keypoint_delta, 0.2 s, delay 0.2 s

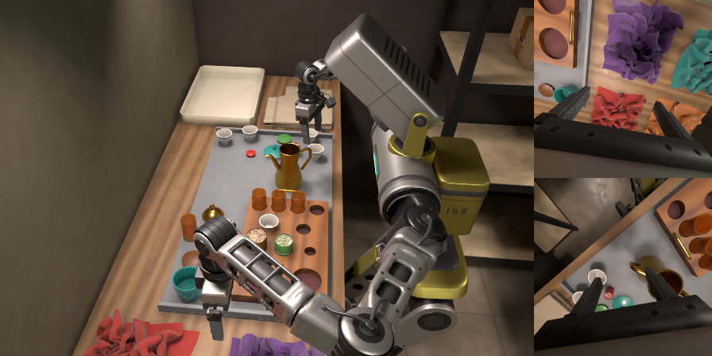R 145 877 1256, 13 99 -8, -52 0 -86, 74. L -89 811 553, 0 100 0, -10 0 -99, 110. Base. Camera 1063, 0 65 76, 100 0 0

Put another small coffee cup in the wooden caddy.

R520543577505500494494501502 L500500500 B500500500
